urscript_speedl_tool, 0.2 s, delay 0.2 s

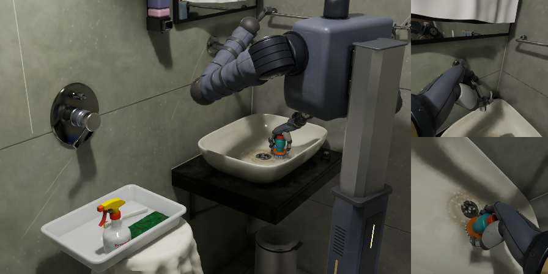R 318 847 1933, 0 100 0, -79 0 62, 50, tips 15 15 124, 21 80 125, 4 79 125, -13 73 122, -27 75 109. L 180 410 1955, 39 74 55, 59 26 -77, 20, tips 15 -23 124, 16 -72 126, 6 -43 74, -10 -40 66, -22 -39 59. Base. Camera 1622, 0 38 93, 100 0 0

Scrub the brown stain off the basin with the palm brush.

speedl(in_tool([-0.054, 0.119, 0.000, 0.00, 0.00, 0.00]), a=5) # right
rq_move(160) # right
set_thumb([0.000, 0.000, 0.000]) # right
set_index([0.000, 0.000, 0.000]) # right
set_middle([0.000, 0.000, 0.000]) # right
set_ring([0.000, 0.000, 0.000]) # right
set_little([0.000, 0.000, 0.000]) # right
speedl(in_tool([0.000, 0.000, 0.000, 0.00, 0.00, 0.00]), a=5) # left
rq_move(204) # left
set_thumb([0.000, 0.000, 0.000]) # left
set_index([0.000, 0.000, 0.000]) # left
set_middle([0.000, 0.000, 0.000]) # left
set_ring([0.000, 0.000, 0.000]) # left
set_little([0.000, 0.000, 0.000]) # left
set_base([0.000, 0.000, 0.00])
